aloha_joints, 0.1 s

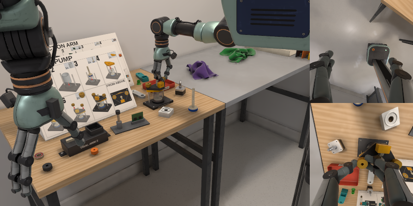R joints 26 26 64 23 -92 -84, 534 -446 115, 0 0 -100, 30 96 0, 16, tips 0 -17 146, 12 16 146, -12 17 147. L joints -40 133 126 -85 34 -41, 376 356 265, 0 0 -100, 0 -100 0, 126, tips 0 75 145, 12 -74 147, -12 -74 147. Torso joints 862. Base. Camera 4 639 586, 42 -79 -45, -89 -45 -5
[-0.698, 2.320, 2.191, -1.478, 0.598, -0.716, 1.00, 0.000, 0.075, 0.145, 0.012, -0.074, 0.147, -0.012, -0.074, 0.147, 0.453, 0.446, 1.123, 0.400, -1.613, -1.459, 0.13, 0.000, -0.017, 0.146, 0.012, 0.016, 0.146, -0.012, 0.017, 0.147, 0.862, 0.000, 0.000, 0.000]

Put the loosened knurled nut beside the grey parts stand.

[-0.699, 2.322, 2.190, -1.476, 0.596, -0.717, 1.00, 0.000, 0.075, 0.145, 0.012, -0.074, 0.147, -0.012, -0.074, 0.147, 0.463, 0.444, 1.115, 0.396, -1.616, -1.828, 0.01, 0.000, -0.006, 0.142, 0.012, 0.010, 0.144, -0.012, 0.008, 0.144, 0.862, 0.000, 0.000, 0.000]
